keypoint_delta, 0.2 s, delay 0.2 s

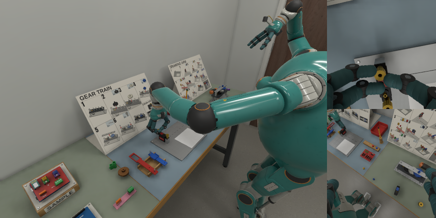R 525 183 997, -63 78 -4, 6 9 99, 126, tips 0 -75 146, 12 74 147, -12 74 147. L -30 538 683, 0 100 0, 82 -1 58, 3, tips 0 12 130, 12 -15 131, -12 -2 128. Base. Camera 589, -1 51 86, 100 2 0

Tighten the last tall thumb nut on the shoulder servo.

R499500499 L491501496501500481503500517t500493496i500506497m500499500
